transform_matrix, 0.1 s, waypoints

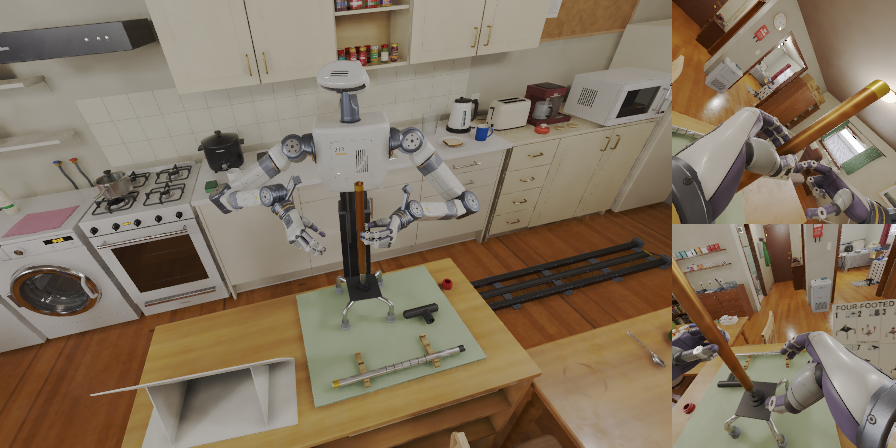R 472 -117 312, 7 73 -68, 100 -2 8, 72, tips 15 3 125, 24 90 126, 7 91 126, -10 41 66, -21 39 59. L 486 14 353, 19 -98 7, -98 -20 -7, 18, tips 17 -31 126, 21 -65 124, 3 -63 122, -10 -40 66, -22 -40 59. Base. Camera 1212 -19 927, -80 -5 -59, -1 100 -8
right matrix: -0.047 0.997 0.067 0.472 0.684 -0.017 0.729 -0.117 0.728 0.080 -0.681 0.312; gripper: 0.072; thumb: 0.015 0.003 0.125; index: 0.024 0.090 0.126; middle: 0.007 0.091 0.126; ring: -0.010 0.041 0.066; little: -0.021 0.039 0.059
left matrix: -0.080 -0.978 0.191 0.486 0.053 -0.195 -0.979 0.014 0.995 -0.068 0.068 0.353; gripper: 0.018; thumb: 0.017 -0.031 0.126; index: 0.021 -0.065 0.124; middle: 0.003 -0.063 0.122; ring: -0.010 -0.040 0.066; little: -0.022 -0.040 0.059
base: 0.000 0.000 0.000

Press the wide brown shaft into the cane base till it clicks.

right matrix: -0.165 0.982 0.095 0.489 0.806 0.079 0.586 -0.101 0.568 0.173 -0.805 0.341; gripper: 0.074; thumb: 0.015 0.002 0.125; index: 0.024 0.091 0.125; middle: 0.007 0.092 0.125
left matrix: -0.086 -0.978 0.191 0.487 0.035 -0.194 -0.980 0.014 0.996 -0.077 0.051 0.343; gripper: 0.004; thumb: 0.020 -0.066 0.111; index: 0.021 -0.049 0.119; middle: 0.005 -0.050 0.115
